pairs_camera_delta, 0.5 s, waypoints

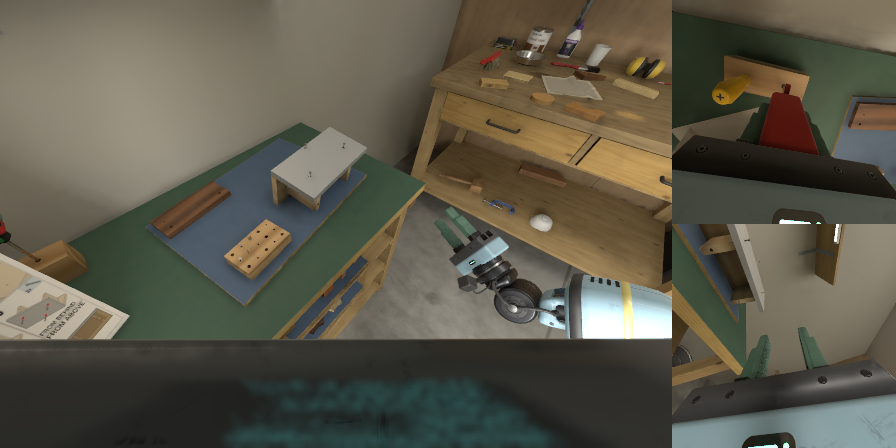R 249 -11 569, -51 -77 39, 9 -50 -86, 40. L -704 -4 489, -2 65 76, 71 -53 47, 42. Base. Head 0 50. Camera 583, 0 -64 -77

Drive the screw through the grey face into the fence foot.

R: position x=+0 y=+0 z=+0 rotation rx=-0.1 ry=+0.0 rz=+0.0 | L: position x=+70 y=-50 z=-4 rotation rx=+0.0 ry=+0.0 rz=+0.0 grip=-10 | base forward=+0 left=+0 turn_left=+0.0
